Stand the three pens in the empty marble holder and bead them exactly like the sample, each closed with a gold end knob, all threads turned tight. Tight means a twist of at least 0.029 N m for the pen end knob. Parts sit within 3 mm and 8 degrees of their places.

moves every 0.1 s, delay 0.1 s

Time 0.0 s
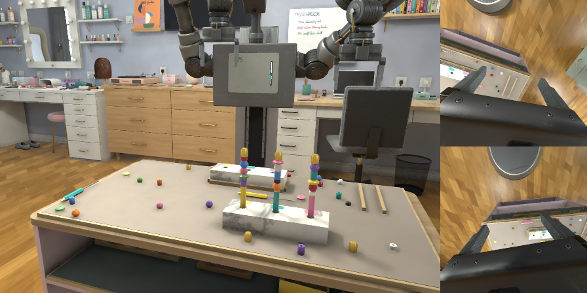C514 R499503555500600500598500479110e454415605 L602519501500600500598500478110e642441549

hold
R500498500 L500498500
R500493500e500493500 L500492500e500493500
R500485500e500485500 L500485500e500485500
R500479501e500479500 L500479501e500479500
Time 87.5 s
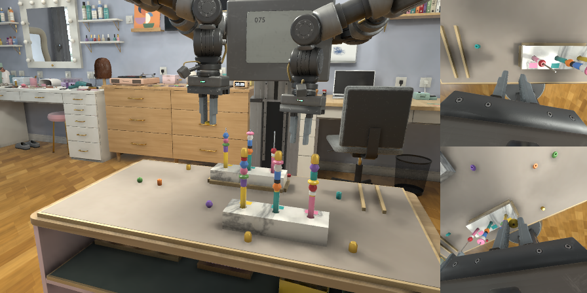C514 R494540478500600500417499555019e438446491 L555554467495600493414500550024e606457453

R557491489e553493479 L528528473503480498500
R558497489 L528529473503481498500
R558502489 L528528473503484499500
R557506490 L528527473502486500500e524517501
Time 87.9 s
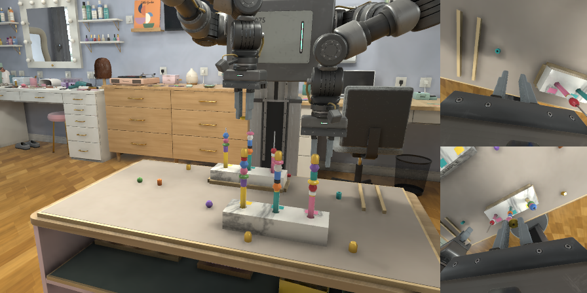C514 R519537473500600501417500555019e460442482 L567567456500600497403501523024e618466451

R546507492 L522522478501490500500
R533505494 L516516485501493500500
R516502497 L508507492
hold
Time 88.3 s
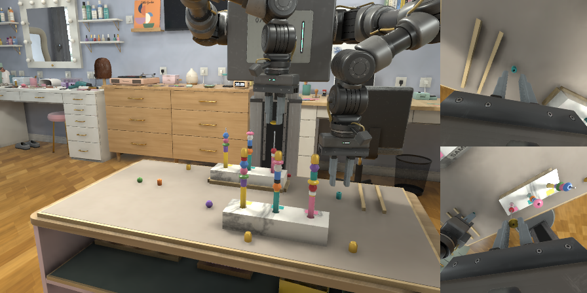C514 R537539470500600501417499555019e480446477 L576576447500600500400500509024e626472452

hold
hold
hold
hold
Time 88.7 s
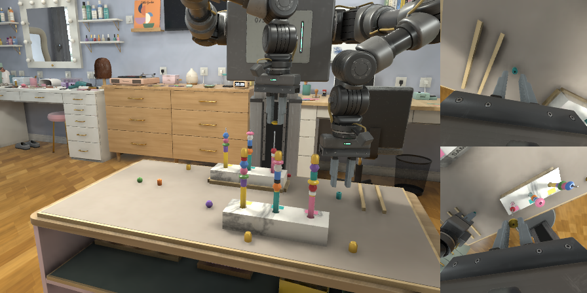C514 R537539470500600500417500555019e481446477 L576576447500600500400500510024e627473452

R499506498 L498511499
R498512496 L497521497
R499512496 L498520497
R500510498 L499512499
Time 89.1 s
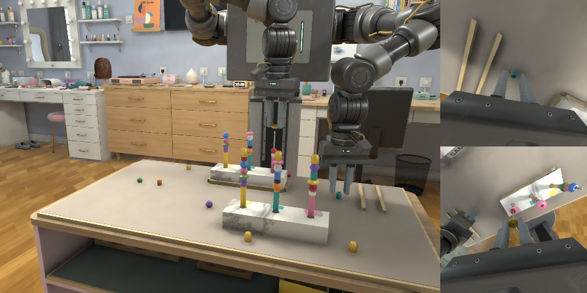C514 R536542469500600501417500555019e481448477 L575581446500600500400500510024e625476452

R500511501 L500505500
R500514502 L500502501500500500485
R500519501
R500522500 L500500500500499500500
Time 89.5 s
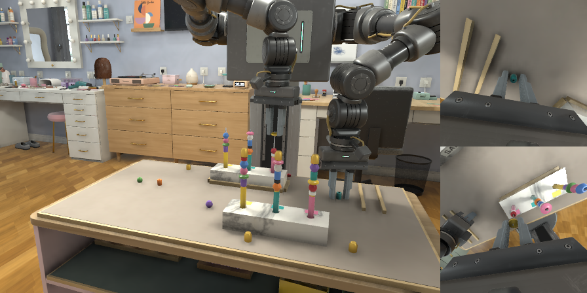C514 R536548469500600500417500555019e481452476 L575583446500600500400500510022e624479452

R500519500
R500514500e504507499 L500500500
R500508500
R500503500500500500513
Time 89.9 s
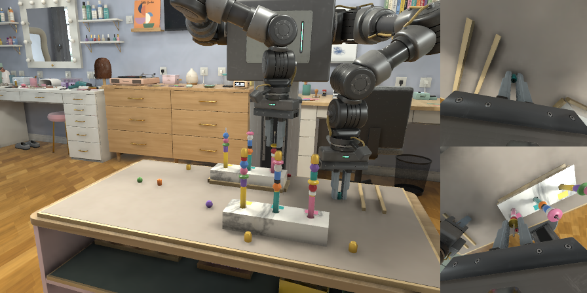C514 R536555469500600501417500555019e483457475 L575583446500600500400500509012e625479452

hold
hold
hold
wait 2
R499489499 L500489500
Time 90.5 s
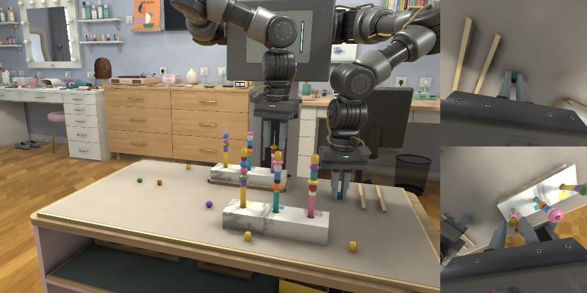C514 R536556469500600501417500555032e483458475 L575583446500600500400500509012e624479452

R495478497 L499476501
R483476487 L494462504
R469484476500500500497e487491504 L488454508e494466499
R461500470e472498504 L480453511
